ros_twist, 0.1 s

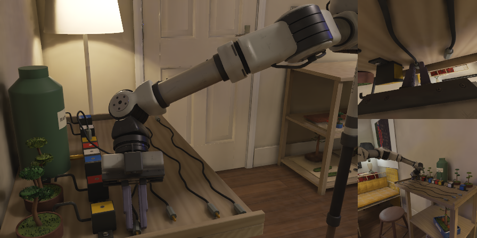R 761 446 16, -15 69 -70, -98 -22 0, 12. Base. Camera 669 924 361, 4 -95 -31, -100 -4 0

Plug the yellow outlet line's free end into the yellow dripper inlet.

twist: {linear: {x: 0.007, y: -0.022, z: 0.081}, angular: {x: -0.07, y: 0.03, z: 0.01}}
gripper: {position: 0.000}
cmd_vel: {linear: {x: 0.000, y: 0.000}, angular: {z: 0.00}}
